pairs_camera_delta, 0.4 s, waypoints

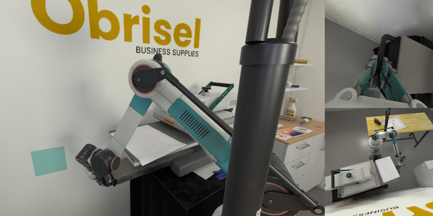R -314 379 841, -1 72 70, 80 -41 43, 15. Camera 1545, 2 -97 -24

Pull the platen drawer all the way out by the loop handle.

position x=-68 y=+10 z=-44 rotation rx=+0.2 ry=-1.1 rz=+0.1 grip=-8
